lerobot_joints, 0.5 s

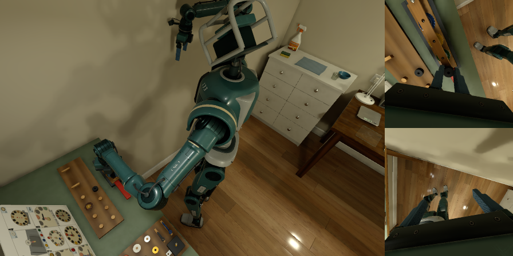R joints -3 133 28 122 133 -81 42, 327 -268 1274, 8 -2 -100, 0 -100 2, 110. L joints 35 57 -46 96 -116 88 -38, 438 350 915, 0 -1 -100, -92 -39 0, 23. Torso joints 508. Base. Camera 31 741 1810, 11 -67 -73, -95 -28 11
{"right_j1.pos": -2.5, "right_j2.pos": 132.6, "right_j3.pos": 27.6, "right_j4.pos": 122.2, "right_j5.pos": 133.3, "right_j6.pos": -81.2, "right_j7.pos": 42.1, "right_grip.pos": 100, "left_j1.pos": 35.5, "left_j2.pos": 56.6, "left_j3.pos": -45.8, "left_j4.pos": 95.8, "left_j5.pos": -116.5, "left_j6.pos": 87.6, "left_j7.pos": -38.3, "left_grip.pos": 21, "t1.pos": 507.7, "forward.pos": 0.0, "left.pos": 0.0, "turn_left.pos": 0.0}

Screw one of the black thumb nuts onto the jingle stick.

{"right_j1.pos": -2.9, "right_j2.pos": 132.9, "right_j3.pos": 27.7, "right_j4.pos": 122.0, "right_j5.pos": 133.4, "right_j6.pos": -81.2, "right_j7.pos": 42.1, "right_grip.pos": 100, "left_j1.pos": 40.4, "left_j2.pos": 58.6, "left_j3.pos": -53.5, "left_j4.pos": 95.4, "left_j5.pos": -114.1, "left_j6.pos": 84.5, "left_j7.pos": -98.3, "left_grip.pos": 16, "t1.pos": 507.4, "forward.pos": 0.0, "left.pos": 0.0, "turn_left.pos": 0.0}
